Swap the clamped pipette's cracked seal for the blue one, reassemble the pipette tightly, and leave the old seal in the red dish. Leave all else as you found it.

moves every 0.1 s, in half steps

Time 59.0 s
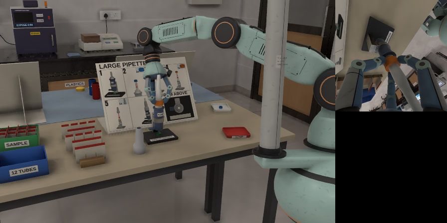C520 R495599551518588457534453418032t500478645i521513646m478513647e555533528

R499500503500490500500
R501500502t500504499i487493495m514495495
hold
Rt500503499i490494496m511496496
Rt500501500i496498499m504498499
Rt500499500i501500500m499500500
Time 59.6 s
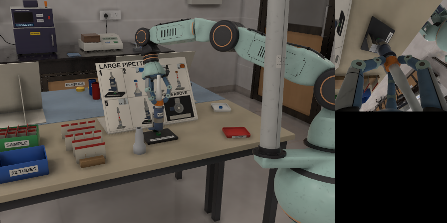C520 R495599551519589458538454420033t500477646i521513647m478514647e554534528

Rt500497500i503501500m498501500
Rt500495500i504502500m497502500
Ri504502500
hold
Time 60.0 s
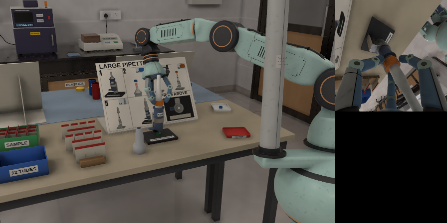C520 R495599551519588458537453420041t500473646i525515647m474515647e554534528

Rt500498500m499501499
R500498500500502500500t500498501i499499500m502498499
R501486502500512500500t500503500i494496498m507495498
R501472504503528501500t500501501i498498500m502499500
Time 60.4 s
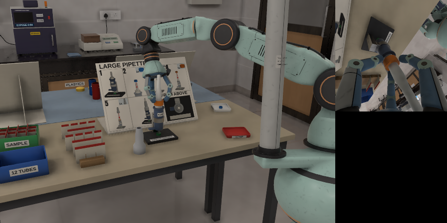C520 R495597551517589457532454417038t500473646i523514646m477513646e554533528

R504468502513550501500t500504499i494496498m505497498
R506472498524568501500t500502500i499499500m501500500
R508474494533584500500t500503499i497498499m503498499
R506478491536590496500t500500501i501500501m499500501
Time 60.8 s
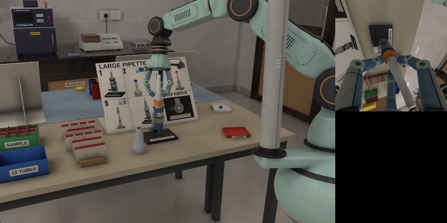C520 R496592551497596472482472406032t500475646i521512646m480512646e566510524

R505484489534594490500t500503499i496498499m503498499
R500494488532594484500t500500501i501501501m499501501
R496498491528578484500
R496500493520558487500t500502501i499499501m501499501
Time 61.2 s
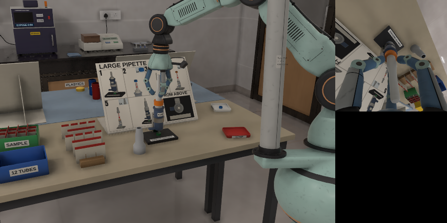C520 R496591550497600495431494428032t500476647i521512646m479512646e570498515

R498500497512534492500t500505500i497498500m503498500
R500500500503512498500t500506500i496498500m504497500
Rt500506500i496498500m504498500
R500500500t500505500i496498500m504498500
